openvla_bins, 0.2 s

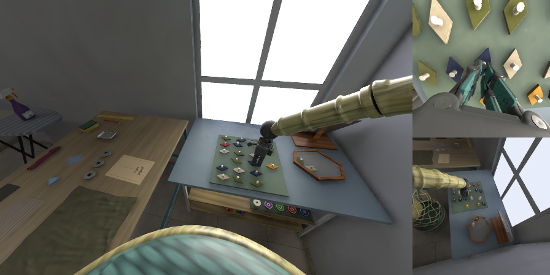R 289 137 787, -1 74 67, 57 -55 61, 10. Camera 669, 0 -75 -67

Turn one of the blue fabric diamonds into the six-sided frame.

128 123 123 128 127 127 0
